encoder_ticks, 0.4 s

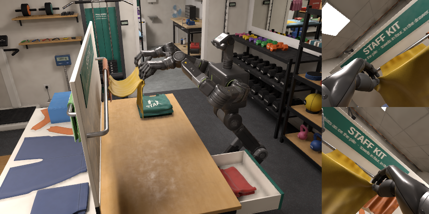R joints 114 22 -78 93 41 -84 69, 587 -39 1347, 62 -1 -79, 78 -1 62, 0, tips 15 48 123, 21 62 125, 4 61 125, -12 55 120, -27 59 109. L joints 110 43 -73 99 47 -73 56, 595 189 1349, 62 -1 -78, -78 1 -62, 1, tips 15 -43 123, 22 -59 126, 4 -60 125, -12 -50 120, -28 -56 109. Torso joints 326. Base. Camera 780 1541 1837, -18 -88 -44, -98 22 -3
3346,2295,1162,3102,2518,1097,2832,0,15,48,123,21,62,125,4,61,125,-12,55,120,-27,59,109,3303,2542,1219,3174,2585,1218,2680,1,15,-43,123,22,-59,126,4,-60,125,-12,-50,120,-28,-56,109,326,0,0,2048

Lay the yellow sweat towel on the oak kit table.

3325,2353,1168,3256,2521,1024,2894,0,20,75,107,20,44,118,4,53,122,-12,56,120,-27,59,110,3280,2587,1225,3318,2574,1153,2757,0,19,-74,107,20,-39,117,4,-51,121,-12,-50,120,-28,-55,109,327,0,0,2048
